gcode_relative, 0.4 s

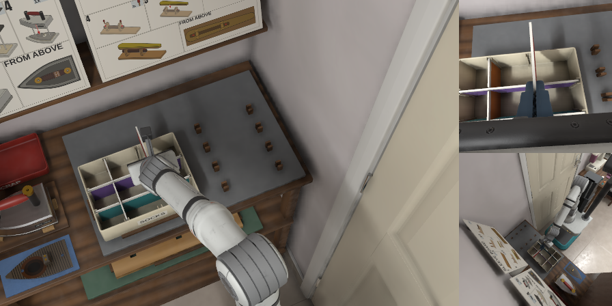R 570 67 167, 61 -3 -79, -3 -100 1, 2. Base. Camera -128 170 1505, 42 -19 -89, -41 -91 0

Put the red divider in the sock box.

G91 G1 X-3.8 Y9.6 Z-6.0 A0.1 B0.6 C0.5 S0.0
